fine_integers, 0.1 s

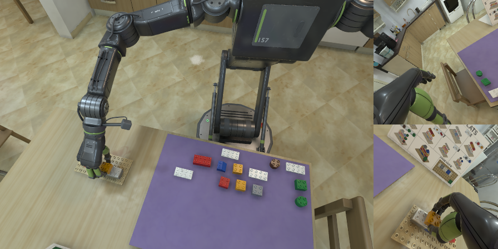R 520 -541 61, 1 0 -100, 99 -15 1, 25, tips 16 28 124, 23 69 125, 5 68 125, -11 43 56, -22 42 51. L 446 285 305, 0 0 -100, -100 0 0, 96, tips 15 12 123, 21 -106 124, 4 -106 125, -13 -107 122, -28 -104 102. Base. Camera 746 -232 738, -53 -7 -85, -11 99 -1
51968,-54071,6082,23775,20472,130,2545,1564,2800,12356,2306,6852,12511,536,6839,12457,-1055,4254,5574,-2207,4167,5087,44615,28462,30476,22184,-22183,20,9600,1502,1197,12309,2110,-10566,12424,398,-10619,12530,-1256,-10691,12154,-2815,-10437,10222,0,0,0

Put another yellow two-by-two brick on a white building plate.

51835,-54330,5539,23696,20526,187,1031,1781,5801,11157,2139,5092,11994,539,5277,11843,-1077,4279,5541,-2164,4164,5087,44617,28439,30475,22184,-22183,25,9600,1500,1195,12310,2112,-10563,12425,398,-10617,12531,-1257,-10691,12154,-2816,-10435,10223,2,22,0
